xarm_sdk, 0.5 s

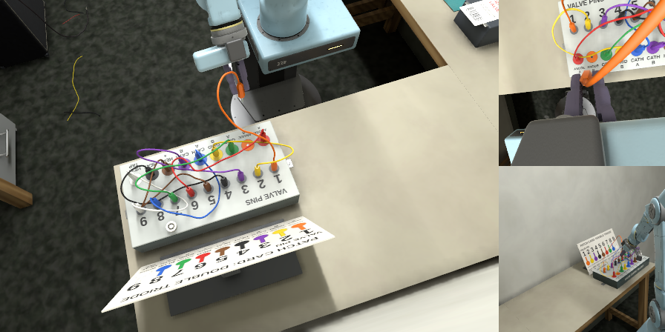R 438 -230 225, 59 1 -80, 4 -100 1, 13. Camera 871 -313 780, -42 7 -91, 30 95 -7
arm.set_servo_cartesian([438.0, -230.5, 225.1, 179.3, -36.5, 2.6])
arm.set_gripper_position(156)

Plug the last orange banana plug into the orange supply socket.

arm.set_servo_cartesian([463.7, -244.3, 108.3, 180.6, -31.6, 10.5])
arm.set_gripper_position(0)
